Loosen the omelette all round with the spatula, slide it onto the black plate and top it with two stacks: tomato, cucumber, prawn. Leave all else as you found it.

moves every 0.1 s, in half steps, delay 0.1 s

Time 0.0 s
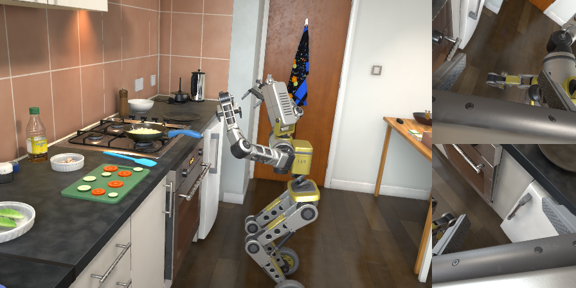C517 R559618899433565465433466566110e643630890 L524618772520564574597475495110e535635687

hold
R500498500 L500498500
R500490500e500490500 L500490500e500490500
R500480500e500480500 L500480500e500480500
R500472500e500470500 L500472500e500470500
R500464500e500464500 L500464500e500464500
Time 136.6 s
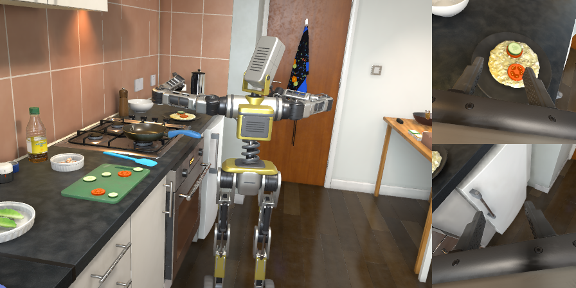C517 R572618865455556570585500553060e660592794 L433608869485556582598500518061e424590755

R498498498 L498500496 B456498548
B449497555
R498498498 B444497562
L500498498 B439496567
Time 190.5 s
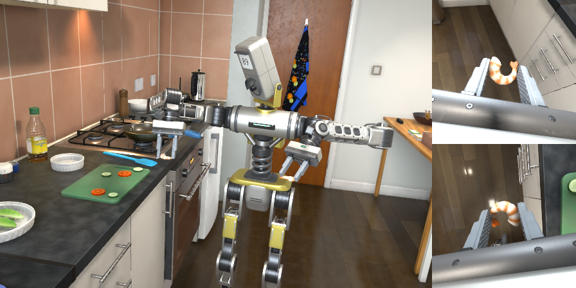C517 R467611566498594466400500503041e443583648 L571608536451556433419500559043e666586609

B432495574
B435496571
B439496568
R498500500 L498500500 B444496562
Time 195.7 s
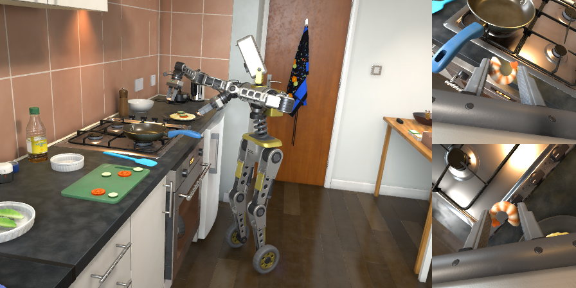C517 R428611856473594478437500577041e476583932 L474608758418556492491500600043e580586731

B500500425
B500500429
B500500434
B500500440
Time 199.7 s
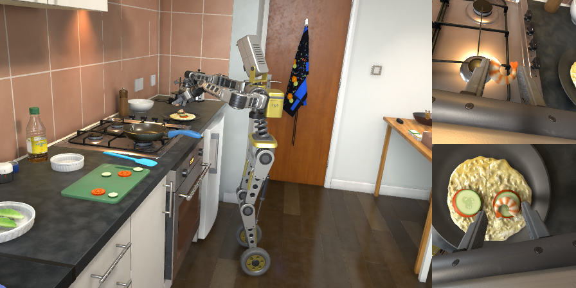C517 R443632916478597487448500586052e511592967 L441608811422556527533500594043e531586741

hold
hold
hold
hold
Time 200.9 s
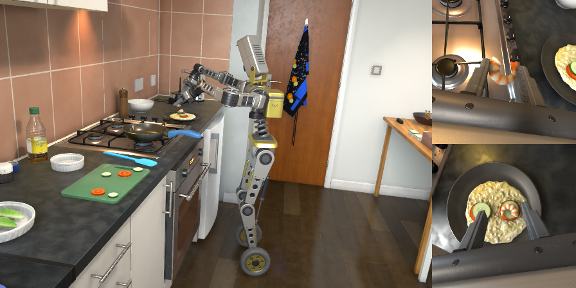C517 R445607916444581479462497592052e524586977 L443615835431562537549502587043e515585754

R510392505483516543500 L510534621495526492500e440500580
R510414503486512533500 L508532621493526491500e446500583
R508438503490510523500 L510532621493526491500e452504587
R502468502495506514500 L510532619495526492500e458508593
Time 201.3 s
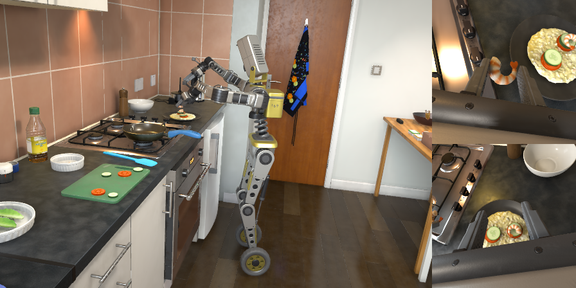C517 R447585917422559478473500596052e530585980 L444622862444569546566503575043e502585773

R500490500 L510532619495526492500
L510532615495526492500
L511536607494524494500
L508540587496520496500
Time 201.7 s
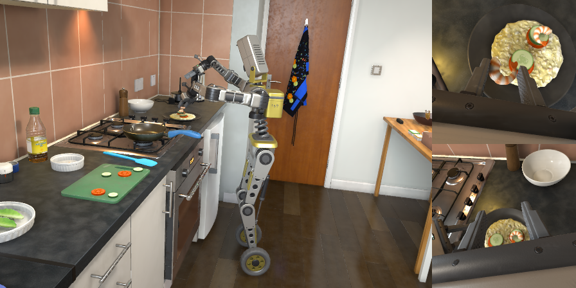C517 R447583917420556479475500597052e530585980 L446630888459574553579501561043e496589794

L506544563496514496500
L502544534498508498500
L501542514
L500530504
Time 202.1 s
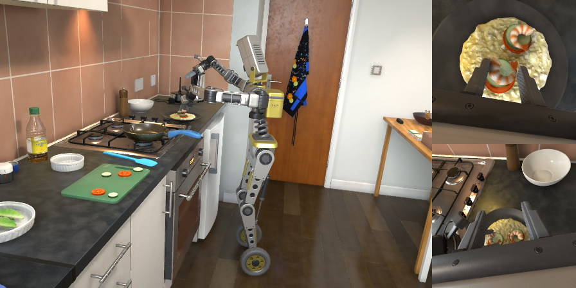C517 R447583917420556479475500597052e530585980 L447639900466577554585500553043e495595803

L498518500500500500513
hold
L500504498
hold
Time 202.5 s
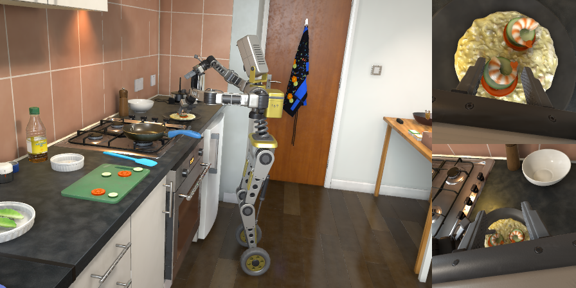C517 R447583917420556479475500597052e530585980 L447642900466577554585500553056e495596804

L500498500
L500488500
L500478500
L500466494500498500500
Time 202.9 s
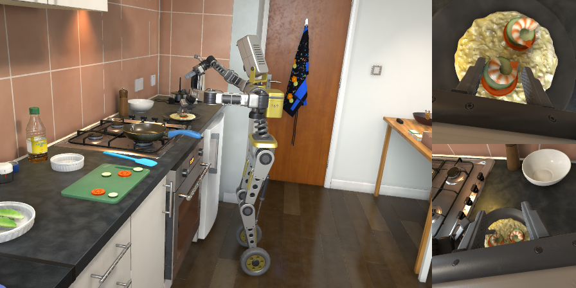C517 R447583917420556479475500597052e530585980 L447641900466577554585500553056e495595803

L501458486502496502519
L504452470506494504500
R500500500 L505454452508492505500
L507458430509486509500
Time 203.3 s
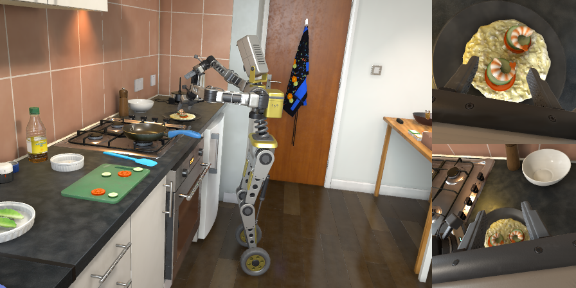C517 R447583917420556479475500597052e530585981 L448632895462574555583501556075e495590795

L510464414511482511500e521478403
L510466404515482511500e529486396
L511468402515482511500
L510470408513482511500
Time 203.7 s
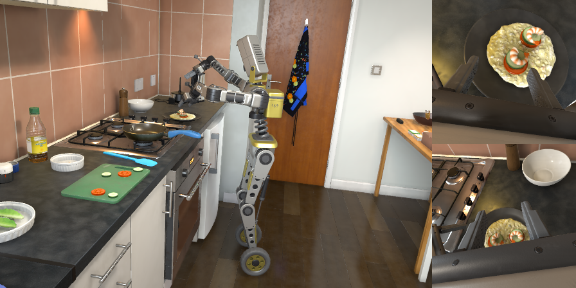C517 R447583917420556479475500597052e530585981 L450624876449565556575501566075e502587774

L509474420511484509500
L506480438510488507500
L505486454506490506500
L502494476
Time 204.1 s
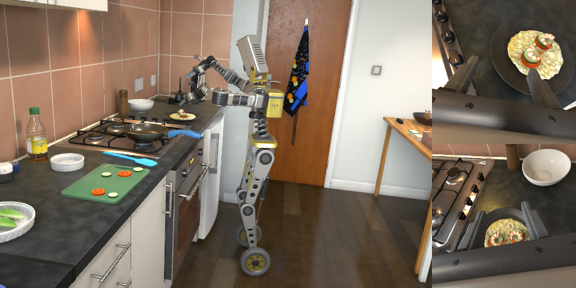C517 R447583917420556479475500597052e530585981 L452618860439557555567500574075e509589760

L500498494
hold
hold
hold
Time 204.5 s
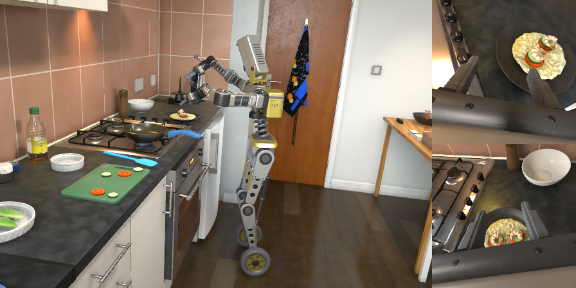C517 R447583917420556479475500597052e530585981 L452618858438556554566500575075e509589760

hold
hold
hold
hold
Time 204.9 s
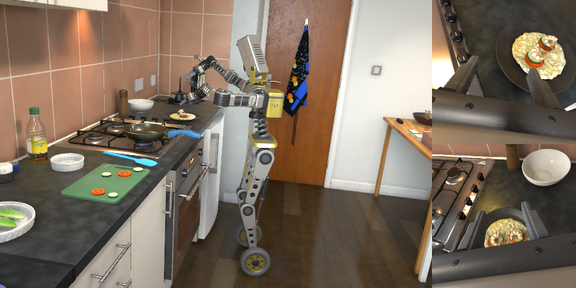C517 R447583917420556479475500597052e530585981 L452618858438556554566500575075e509589760

hold
hold
hold
hold
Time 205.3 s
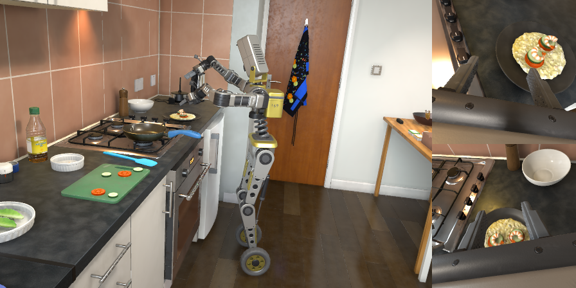C517 R447583917420556479475500597052e530585981 L452618858438556554566500575075e509589760

hold
hold
hold
hold
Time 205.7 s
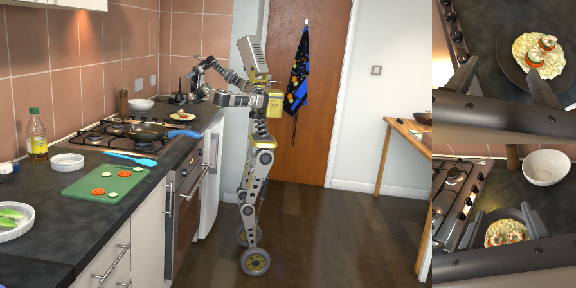C517 R447583917420556479475500597052e530585981 L452618858438556554566500575075e509589760

hold
hold
hold
hold
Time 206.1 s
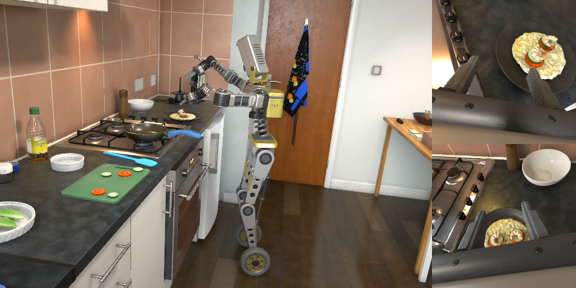C517 R447583917420556479475500597052e530585981 L452618858438556554566500575075e509589760

done
